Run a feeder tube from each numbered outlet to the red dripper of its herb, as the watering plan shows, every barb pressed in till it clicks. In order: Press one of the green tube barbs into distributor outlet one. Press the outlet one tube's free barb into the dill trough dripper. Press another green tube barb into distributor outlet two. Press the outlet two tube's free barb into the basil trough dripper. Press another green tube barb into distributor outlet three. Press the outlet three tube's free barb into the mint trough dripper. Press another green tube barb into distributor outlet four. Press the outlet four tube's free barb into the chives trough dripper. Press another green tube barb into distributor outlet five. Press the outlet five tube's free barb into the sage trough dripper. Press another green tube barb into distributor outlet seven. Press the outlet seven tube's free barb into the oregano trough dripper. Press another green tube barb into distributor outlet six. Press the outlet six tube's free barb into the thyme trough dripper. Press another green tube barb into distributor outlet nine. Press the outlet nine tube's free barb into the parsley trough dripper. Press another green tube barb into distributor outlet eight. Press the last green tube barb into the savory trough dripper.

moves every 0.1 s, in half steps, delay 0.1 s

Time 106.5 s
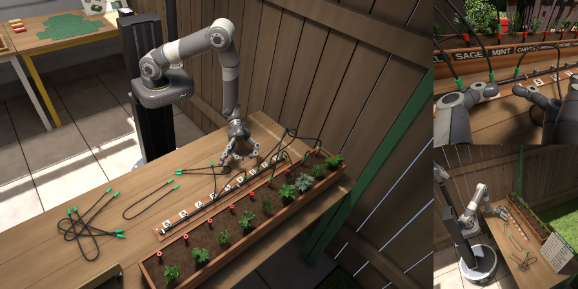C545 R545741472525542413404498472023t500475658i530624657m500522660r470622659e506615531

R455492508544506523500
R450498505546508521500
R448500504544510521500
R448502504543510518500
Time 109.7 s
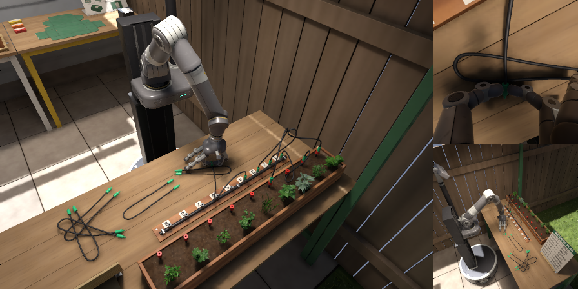C545 R504761477492600494401492487006t500483658i530625657m500513661r470625657e463606494

Ri500494505m500488492r500493506
R500492500t500506497i500494505m500491495r500492506
R500484500t500506497i500492506m500490495r500492506
R500474500t500507497i500493506r500493505
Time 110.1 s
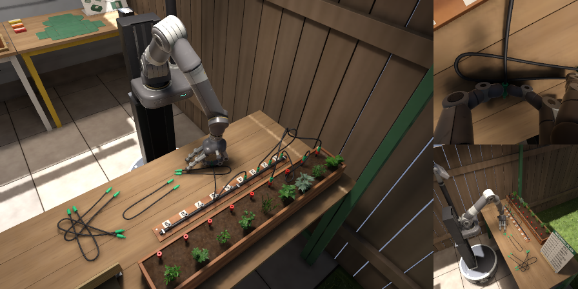C545 R504759477492600494401492487005t500484657i530618663m500512660r470616664e462604495

R500468500i500494504m500488494r500494504
R500478500t500508496i500496503m500487493r500496503
Ri500499500m500486492r500497502
R500500500t500509495i500497502r500497502
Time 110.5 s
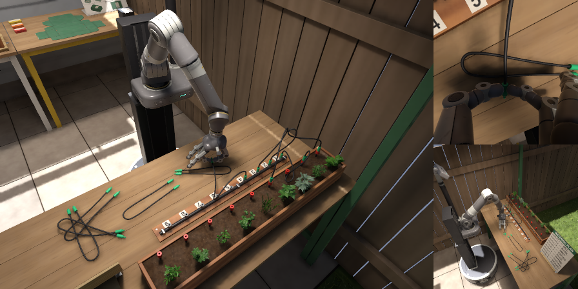C545 R505754477492600494401492487005t500484658i530612667m500512660r470610668e460602497

Rt500510495m500485491
R500496500i500495503m500484491r500497502
R507484497494498501500
R514468493484498500500t500511494i500497502m500482490r500497502
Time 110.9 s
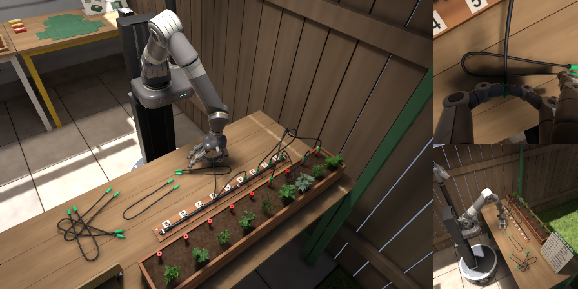C545 R505753477492599492401491486005t500484658i530607670m500512660r470607670e460601498

R523454489469494501500t500512493i500497501m500481488e527462560
R535446481455490500500e533464569
R539444474451488497500i500497501m500480487r500497501e538468575
R540442470452486495500t500513492i500498501m500479487e535474572
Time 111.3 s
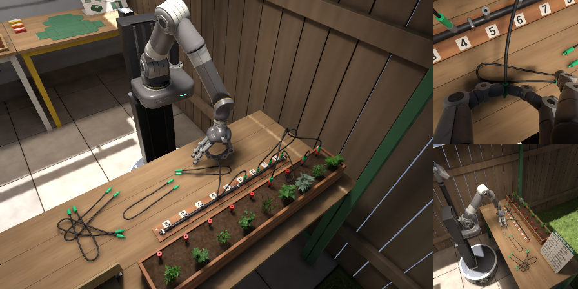C545 R512742472495593464402488483004t500484658i530604671m500512660r470605671e467593512

R538442468452486493500i500498502m500479486r500497501e527482560
R535442463453488489500e521488544
R534440459452488485500t500514491i500497502m500477485r500498501e516492530
R533442456453488481500
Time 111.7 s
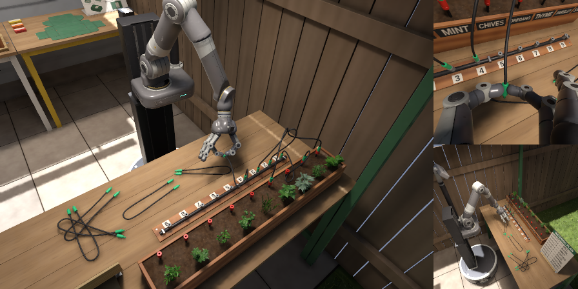C545 R520728463506575434403488477004t500484658i530602673m500512660r470602672e471590523

R529444455454488477500t500515491i500497501m500476484r500497502
R528444449453490475500
R531446439454492475500t500516490i500498501m500475483r500497502
R533452428460494476500
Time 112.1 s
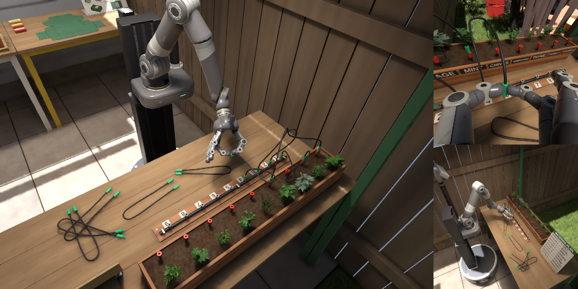C545 R527715451523546414404497473004t500484658i530599674m500511660r470599674e475592521

R538470414469496483500t500517489i500497501m500474481r500497501
R543490403476498490500
R543508405479500493500i500497501r500497501
R538518414479500493500
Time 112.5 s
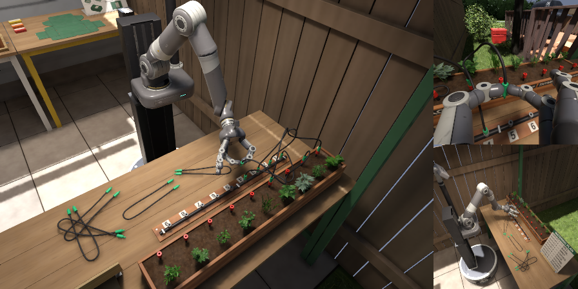C545 R536712431527527408404500472004t500485658i530596675m500512660r470596675e482602512

R532524425479500495500e537574445
R527530437481500494500
R522532450483498494500
R517530461484498496500
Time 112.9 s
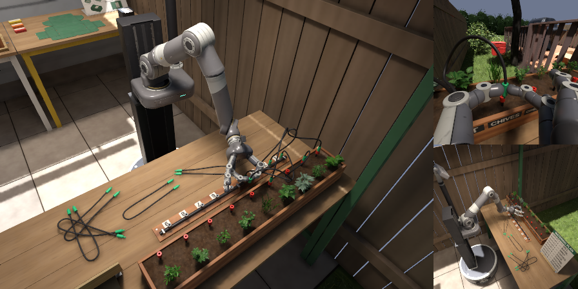C545 R543717417528512405404500471004t500485658i530595676m500512660r470595676e490617502

R510522474
R506514483
R502506492
hold
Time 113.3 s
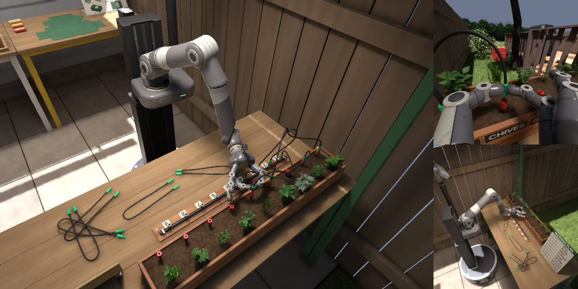C545 R545720413529509405404500471004t500485658i530595676m500512660r470595676e492623499

hold
hold
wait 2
R500506498496500499500
R501512496494500499500
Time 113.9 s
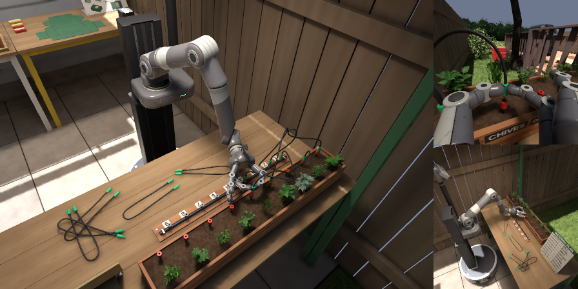C545 R545721413529508405404500471004t500485658i530595676m500512660r470595676e492624499

R502512499496500499500
R500508500
R500510502498500500500
R500512500
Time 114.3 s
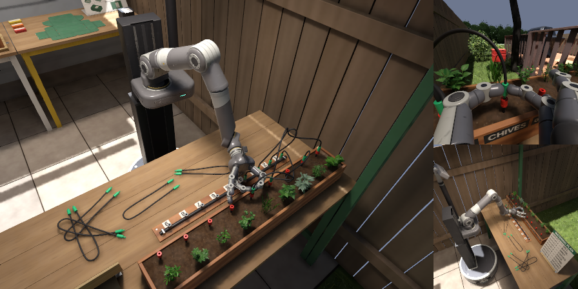C545 R545723412529505404404500471004t500485658i530595676m500512660r470595676e494628498

R500514500496500499500
R500518502494500499500
R500522502496500499500
R500526502498500500500
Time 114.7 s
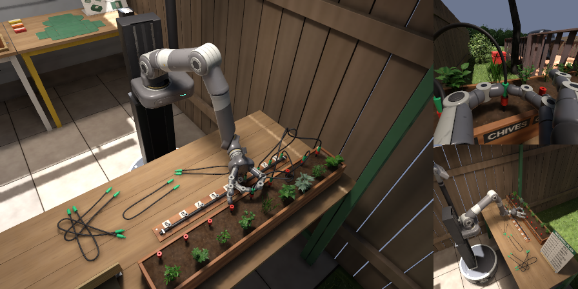C545 R545724413529502404404500471004t500485658i530595676m500512660r470595676e495631497

R498532501
R498534501500500502500
R498528501
hold
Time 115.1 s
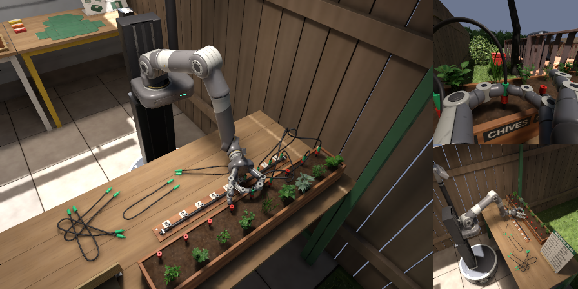C545 R545726413529500404404500471004t500485658i530595676m500512660r470595676e496633496

hold
R500516502
R500508502
R500504500t500511492i500507497m500481487r500507497
Rt500500498i500519489m500497495r500520489
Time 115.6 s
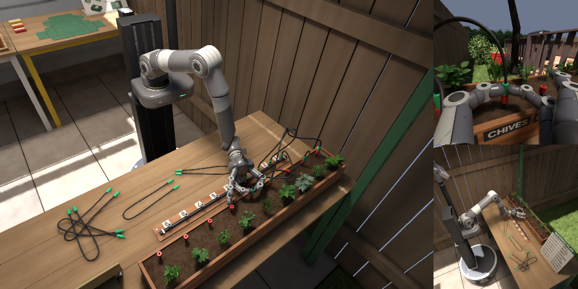C545 R545726413529502404404500471004t500485658i530595675m500512660r470595676e496632497

Rt500491501i500523486m500509499r500523486
R500504502t500490502i500520487m500511500r500520487
Rt500490501i500514489m500512501r500513490
R499500506t500492500m500506501r500508494
